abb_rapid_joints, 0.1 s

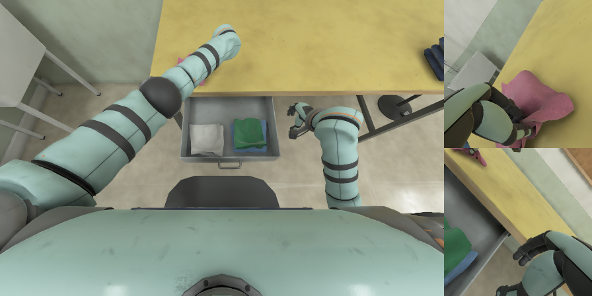R joints 3 23 -4 141 48 -112 57, 387 -249 853, 7 0 -100, 100 -1 7, 42, tips 13 12 104, 17 67 105, 3 67 105. L joints 77 -2 -36 28 33 -108 131, 650 74 825, 4 8 -100, -53 -84 -9, 0, tips 13 -30 105, 18 -42 105, 4 -40 105. Torso joints 228. Base. Head 0 63. Camera 126 -1 1323, 32 0 -95, 0 -100 0
T_ROB_R: MoveAbsJ [2.8,22.7,-4.1,140.9,47.6,-111.6,57.0], vmax, fine, tool0;
T_ROB_R: g_MoveTo 42.3;
T_ROB_R: Set_thumb [12.8,12.1,104.4];
T_ROB_R: Set_index [17.4,67.0,105.2];
T_ROB_R: Set_middle [3.2,67.1,105.3];
T_ROB_L: MoveAbsJ [76.8,-2.1,-36.1,27.9,33.3,-107.9,130.8], vmax, fine, tool0;
T_ROB_L: g_MoveTo 0.0;
T_ROB_L: Set_thumb [12.6,-30.4,104.7];
T_ROB_L: Set_index [18.5,-41.5,105.3];
T_ROB_L: Set_middle [3.9,-40.5,105.2];
Set_torso [227.7];
Set_base [0.0,0.0,0.0];
Set_head [-0.1,63.0];

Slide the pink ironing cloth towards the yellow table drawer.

T_ROB_R: Set_thumb [12.7,12.2,104.4];
T_ROB_R: Set_index [17.5,67.4,104.8];
T_ROB_R: Set_middle [3.2,66.8,105.0];
T_ROB_L: MoveAbsJ [76.5,-2.4,-36.1,28.2,33.2,-108.2,131.3], vmax, fine, tool0;
T_ROB_L: Set_thumb [13.5,-32.4,101.2];
T_ROB_L: Set_index [17.9,-49.0,104.8];
T_ROB_L: Set_middle [3.9,-51.0,104.7];
Set_base [-0.1,0.0,0.0];
Set_head [-0.1,62.9];
